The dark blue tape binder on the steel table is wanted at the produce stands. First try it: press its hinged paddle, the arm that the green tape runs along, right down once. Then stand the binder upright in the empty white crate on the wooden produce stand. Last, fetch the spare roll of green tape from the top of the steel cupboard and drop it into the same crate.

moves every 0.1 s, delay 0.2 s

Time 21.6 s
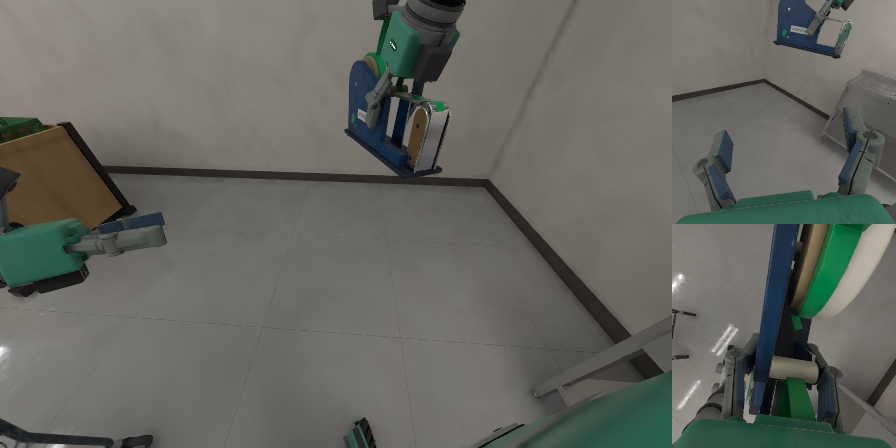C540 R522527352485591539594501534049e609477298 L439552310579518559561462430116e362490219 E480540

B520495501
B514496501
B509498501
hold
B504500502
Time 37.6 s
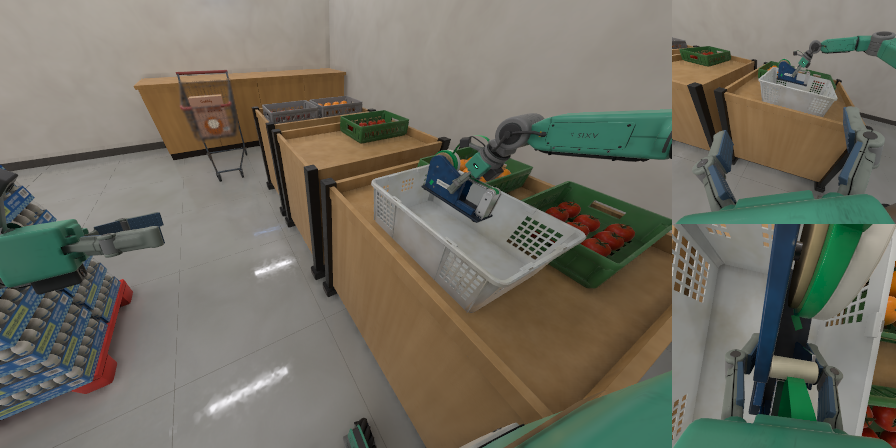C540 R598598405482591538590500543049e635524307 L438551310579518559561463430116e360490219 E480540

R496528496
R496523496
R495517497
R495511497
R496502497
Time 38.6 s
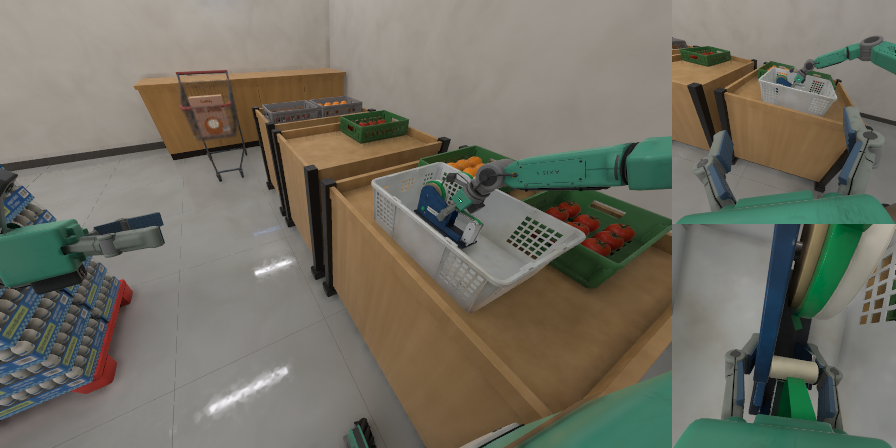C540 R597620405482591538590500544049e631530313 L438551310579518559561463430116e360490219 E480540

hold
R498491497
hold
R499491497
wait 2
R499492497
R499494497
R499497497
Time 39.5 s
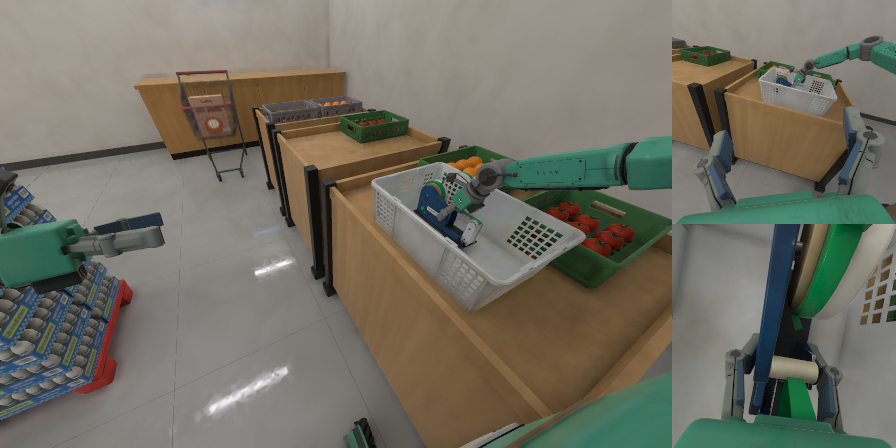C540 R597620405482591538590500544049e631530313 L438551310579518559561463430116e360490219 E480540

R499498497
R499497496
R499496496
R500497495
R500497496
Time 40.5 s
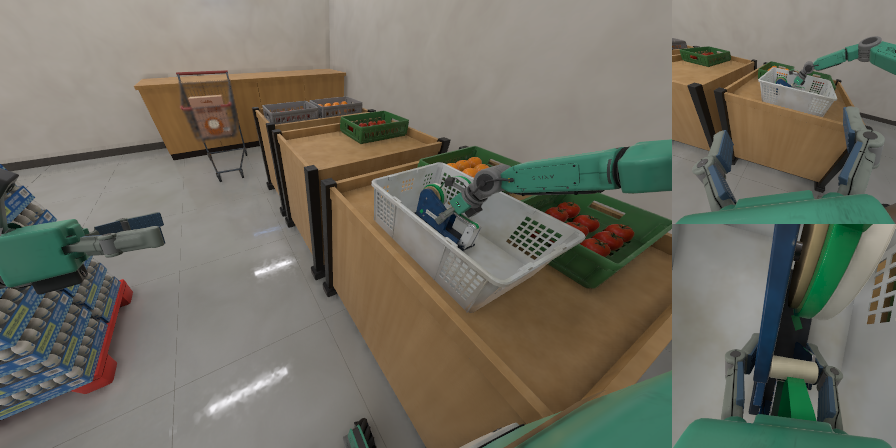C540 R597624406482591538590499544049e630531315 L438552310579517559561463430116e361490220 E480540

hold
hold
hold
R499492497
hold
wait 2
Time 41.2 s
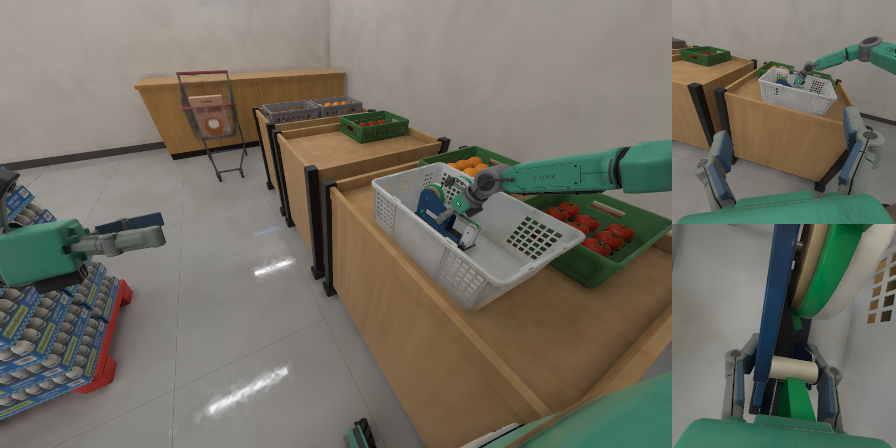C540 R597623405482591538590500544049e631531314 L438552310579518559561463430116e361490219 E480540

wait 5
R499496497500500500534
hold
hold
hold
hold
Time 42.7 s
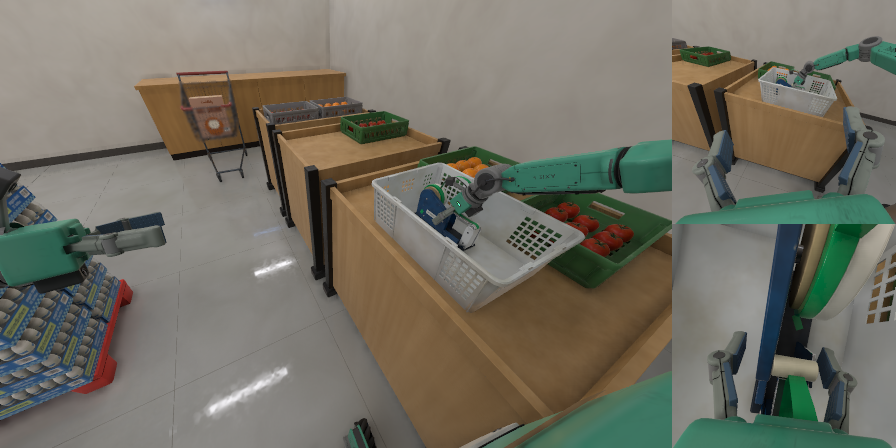C540 R597623405482591538590500544083e631531314 L438552311579517559561463430116e361490220 E480540

R499474499
R499463498
R499455498
R500449499
R500448499
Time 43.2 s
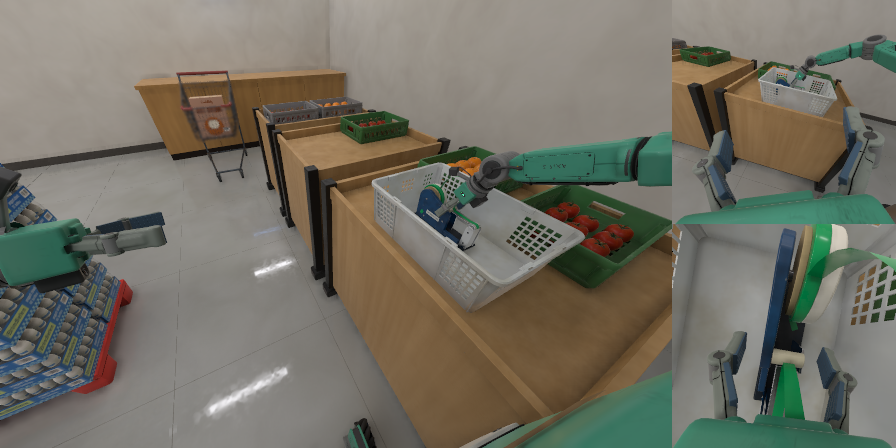C540 R597609405482591538590500544084e634527311 L439552311579517559561463430116e361490220 E480540

R499446499
R498446498
R497445497
R495446495500501500503
R490448491500502500500
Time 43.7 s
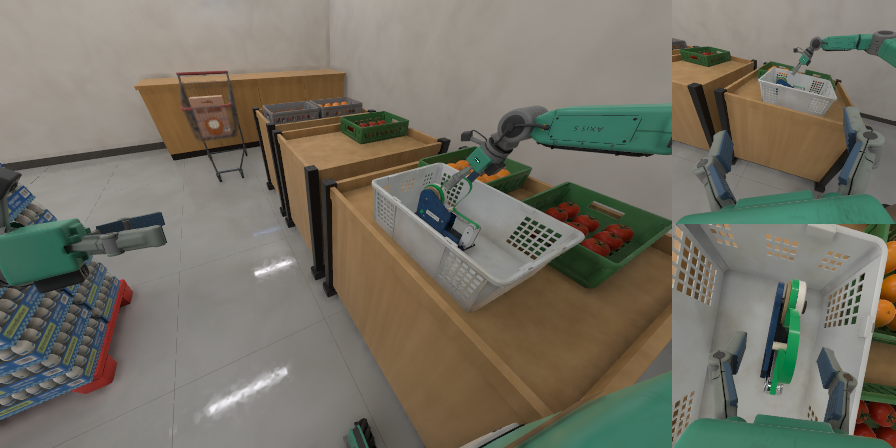C540 R597585405482591538590500544083e637522306 L438552311579517559561463430116e361490220 E480540

R484451486500504500507
R477455481500505500500
R472460477500506500513
R467467473499508500500
R464473471499509500506
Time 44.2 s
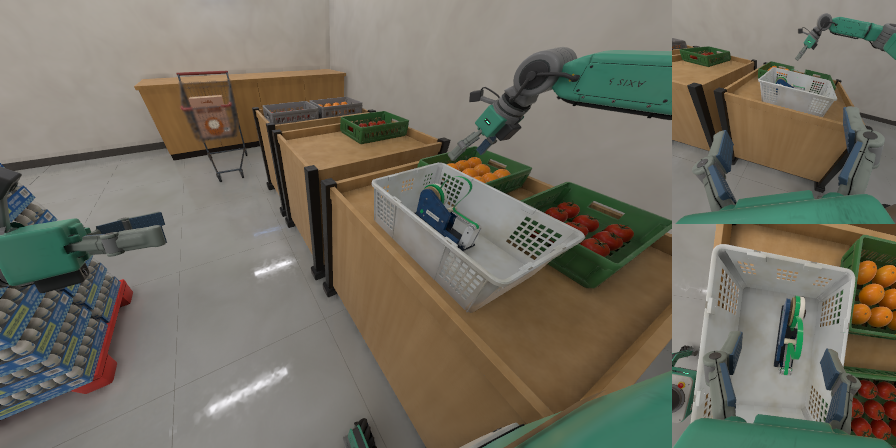C540 R588558398484590540593500537097e637513302 L438552311579517559561463430116e361490220 E480540

R462477469500509500500
R461479469500508500506
R461479468499509500500
R462480469499509500505
R465481471500508500500
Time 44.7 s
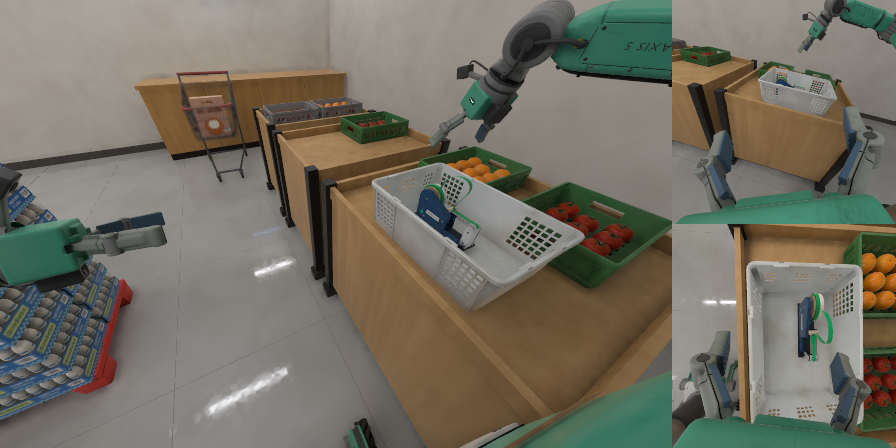C540 R570548384490590542597500523109e635505300 L439552311579517559561463430116e361490221 E480540

R471484475500506500500
R478488481500505500500
R486492488499503501500
R493496494
hold
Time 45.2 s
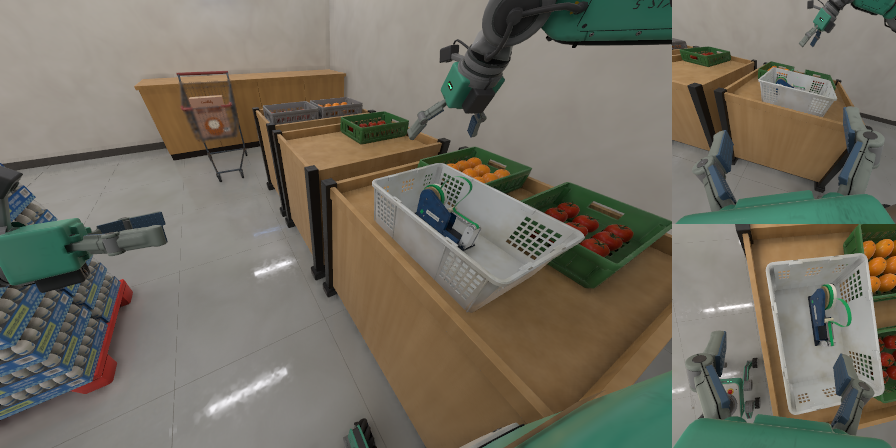C540 R556540372496590543599499510114e628493300 L439552311579517559561463430116e362490221 E480540

R500499499500500500500
hold
R500498498
E494498
E473491
E443481
E418473
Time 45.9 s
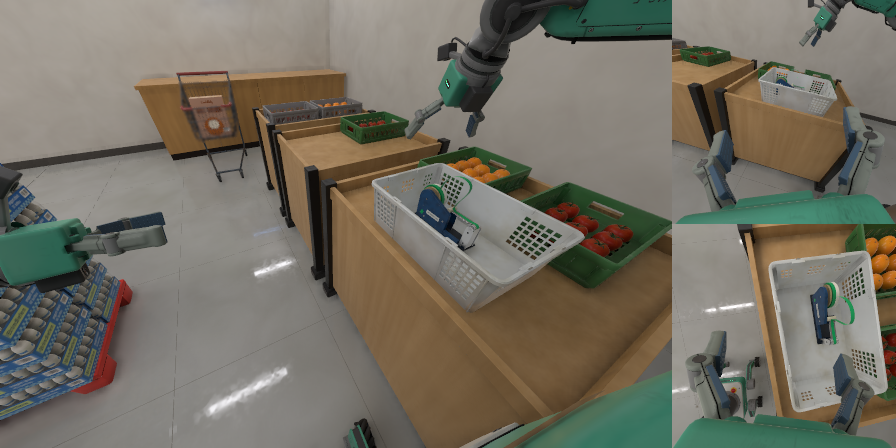C540 R553540372495591542599500511114e626492301 L438552310578517560562463431116e362490219 E479539

E412471
E430477
hold
hold
hold
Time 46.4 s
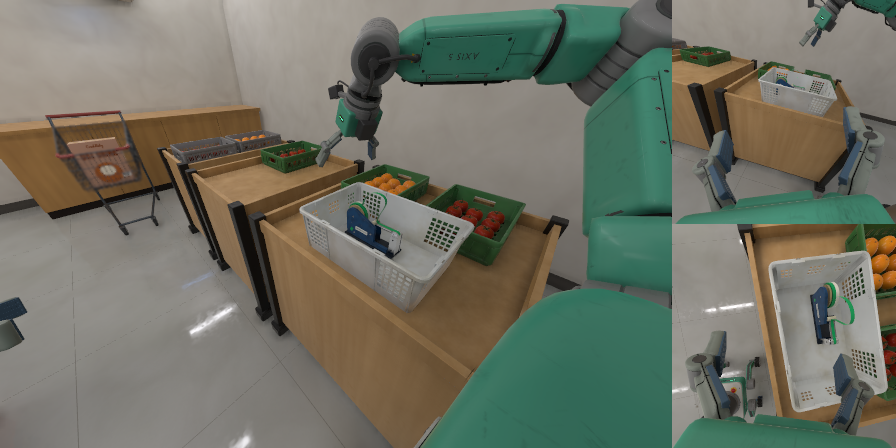C533 R501542380481591538590500544114e593495339 L414554283553517583582463456116e373493172 E459533

hold
hold
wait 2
B497501498
B489502493
B477505486
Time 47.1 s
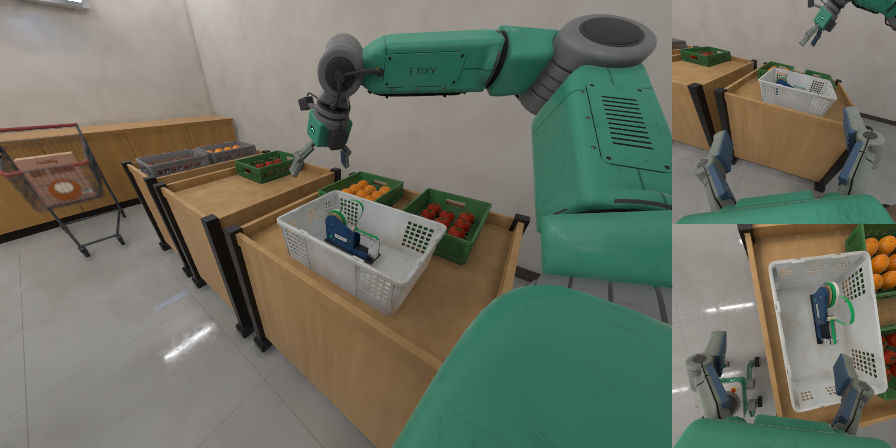C532 R491543380479591536587500550114e586495345 L410555277548517586584463461116e377493163 E455532

B465508479
B454511472
B446513467
B440514463
B436515461
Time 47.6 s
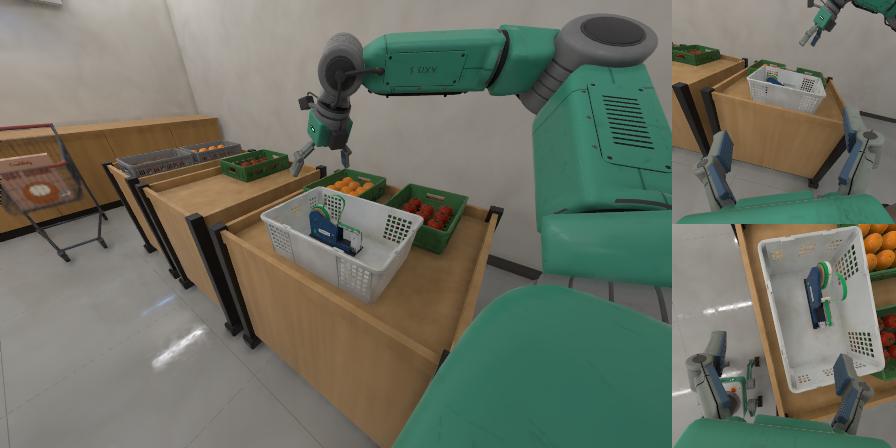C532 R491543380479591536587500550114e589495340 L410555277548518586584463461116e378493161 E455532

B435516460
B437516461
B442514463
B448512468
B457510474
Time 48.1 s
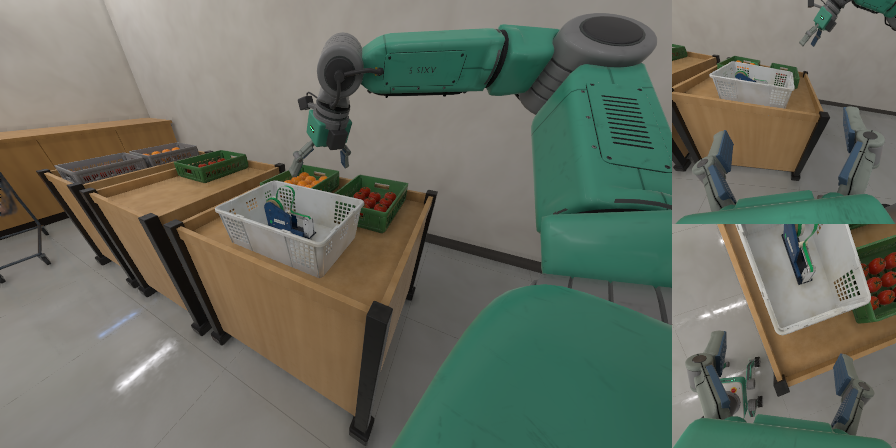C532 R491543380478591536587501550114e585495344 L410554277548518586584463461116e376493163 E455532

B468507480
B480504487
B492501494
B498496496
B499490492
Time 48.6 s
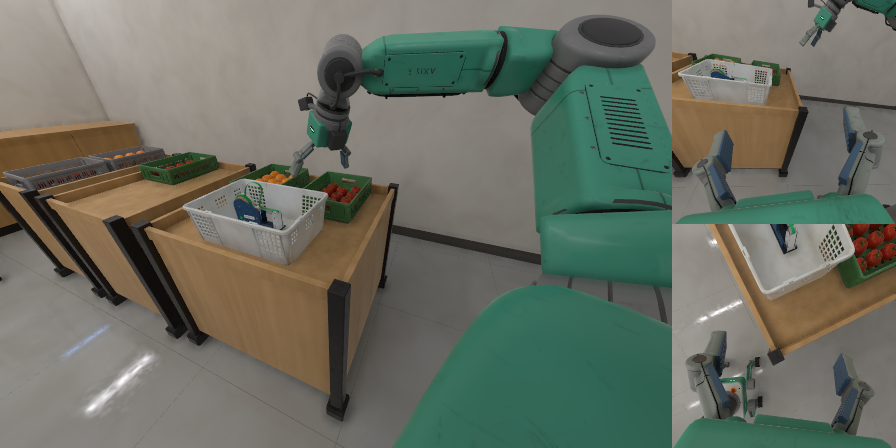C531 R491543380479591537587500550114e586496346 L410555278547517586584463461116e376493165 E455532

B497482487
B495475481
B493467476
B491461470
B489456465
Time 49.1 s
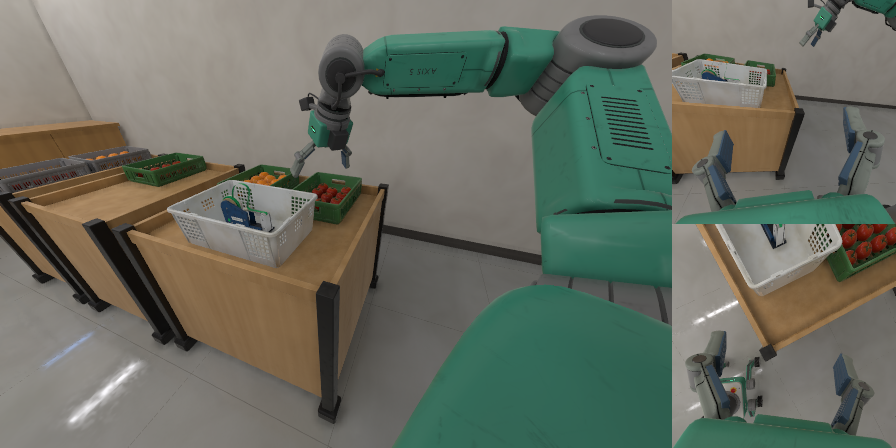C531 R492542381479591537587500550114e588496346 L411555278548517586584462461116e379493166 E455532

R503499501 B487451461
B486446457
B485441453
B484437450
B483433448
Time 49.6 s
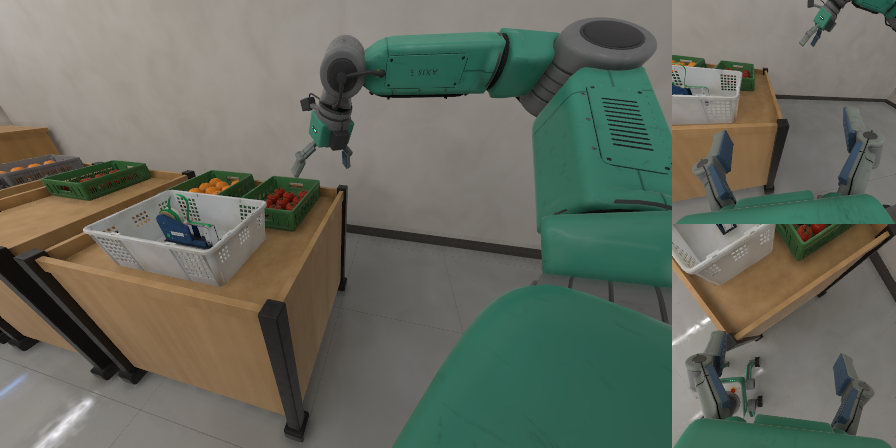C532 R492543381479591536587500550114e593496346 L411555278548517586584463461116e380493169 E455532

B482431446
B481429444
B481428442
B481428442
B481428443
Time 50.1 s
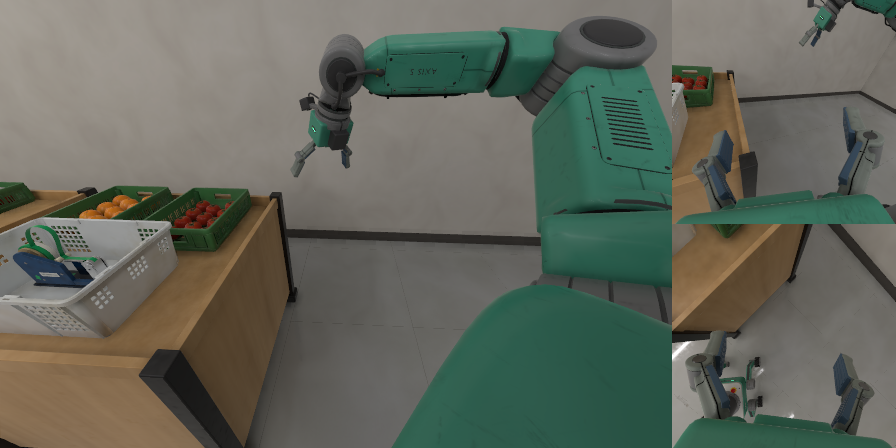C532 R491543380479591536587500550114e593496345 L410555278548517586584463461116e380493169 E455532

B481429444
B481430445
B482433447
B484436449
B485441452
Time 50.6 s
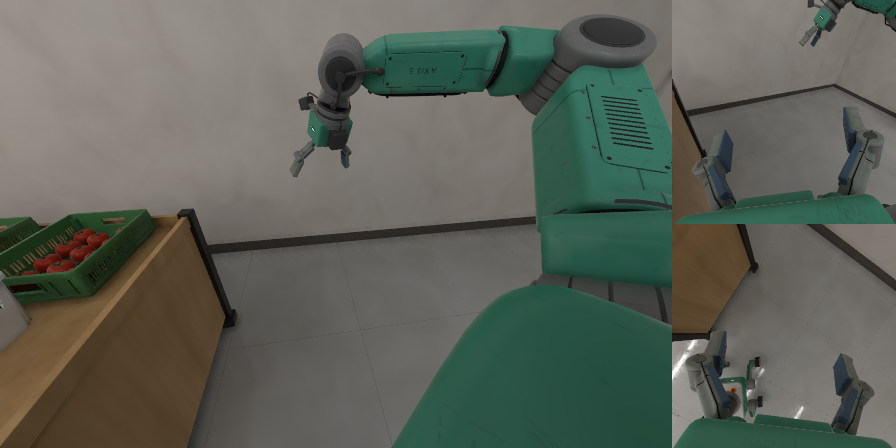C532 R491543380479591536587501550114e586495344 L410555277548518586584463461116e377493163 E455532

B486445456
B487449460
B489455465
B490460469
B492467474
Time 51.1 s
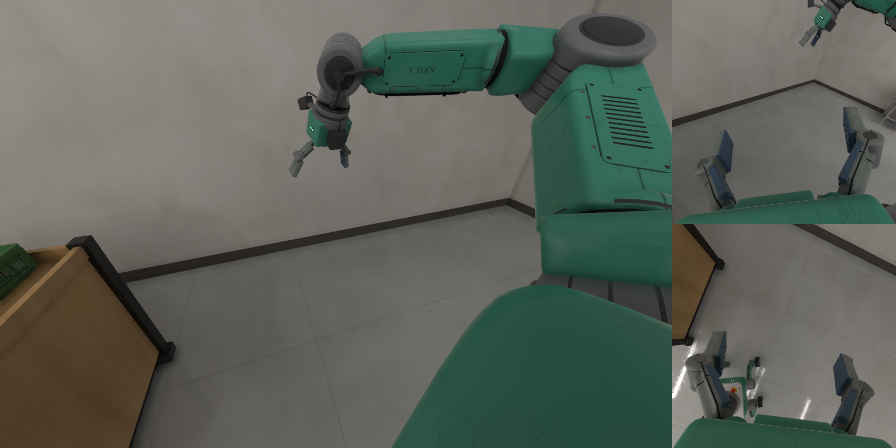C532 R491543380479591536587501550114e588495344 L410555277548518586584463461116e377493165 E455532

B494474479
B496481484
B498488490
hold
B500497498
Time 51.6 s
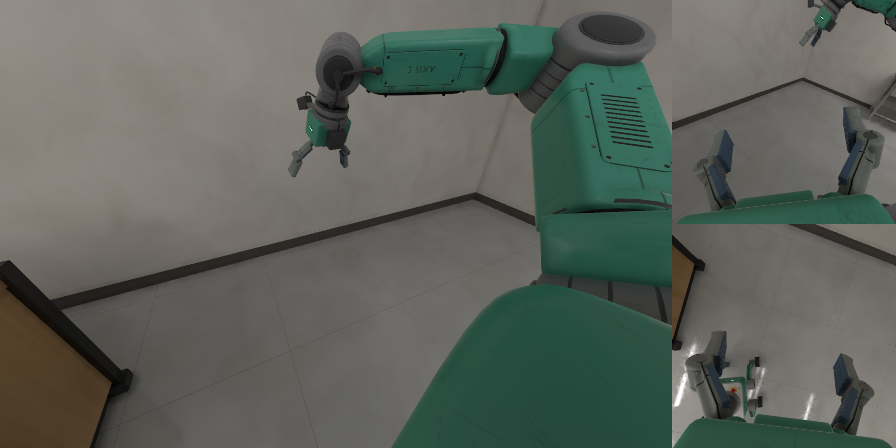C532 R490543379478591536587501550114e584495343 L409555277547518586584463461116e375493162 E455532

B502493495
B504486492
B505479488
B506473484
B508468481
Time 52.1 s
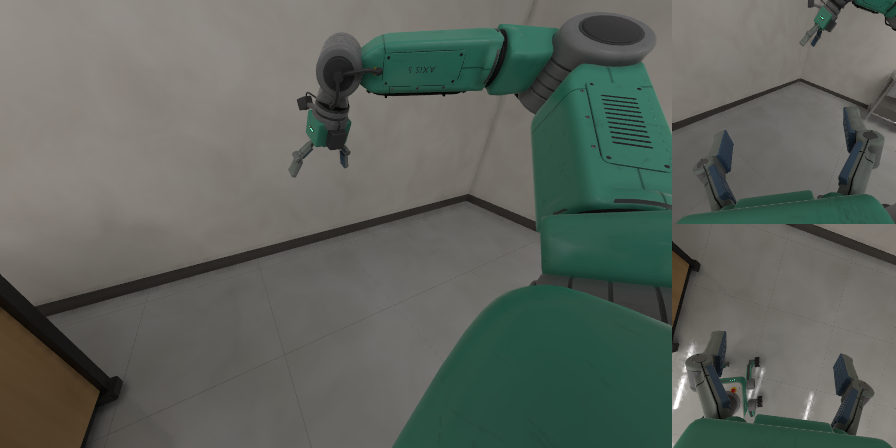C531 R491542380479591537587500550114e587495346 L410555278548517586584463461116e378494165 E455532

B510463477
B511459474
B511455471
B512450468
B513445465
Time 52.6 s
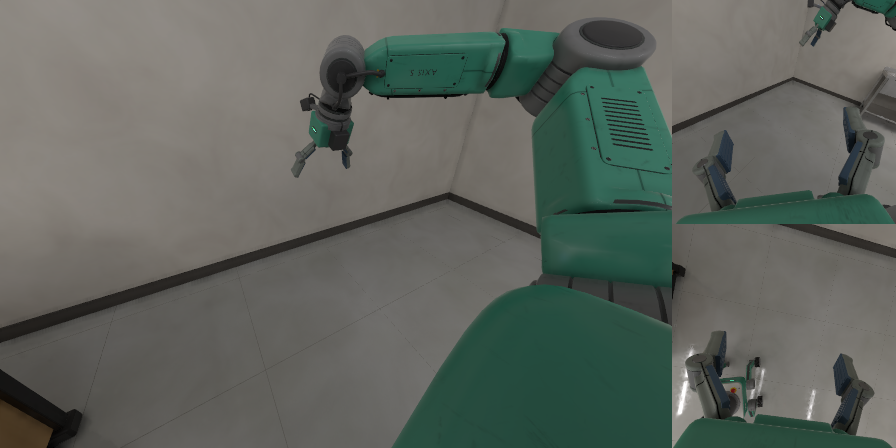C532 R492543381479591536587500550114e590496347 L411555278548517586584463461116e378493168 E455532

B514441462
B515437460
B516434458
B516432457
B516429455
